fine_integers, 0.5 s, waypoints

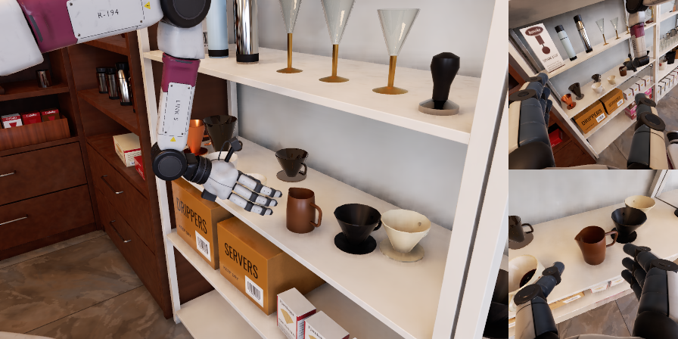R 420 -591 113, 41 -78 -48, -88 -47 0, 89, tips 0 -55 145, 23 52 147, 0 52 147, -23 53 146. L 460 119 404, 30 -95 -8, -88 -24 -41, 126, tips 0 76 145, 23 -74 147, 0 -74 147, -23 -74 147. Camera -433 -729 535, 91 17 -39, 17 -99 -2
41983,-59099,11282,19914,-11981,11883,8932,0,-5462,14487,2303,5244,14686,0,5240,14682,-2303,5272,14642,45971,11920,40430,13066,-14754,16670,12610,0,7575,14485,2303,-7410,14652,0,-7410,14652,-2303,-7410,14652

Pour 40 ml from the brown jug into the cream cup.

40359,-56416,14398,20974,-11848,11466,8952,0,-5494,14486,2303,5314,14673,0,5275,14679,-2303,5308,14640,45972,11917,40426,13081,-14759,16667,12610,0,7575,14485,2303,-7410,14652,0,-7410,14652,-2303,-7410,14652
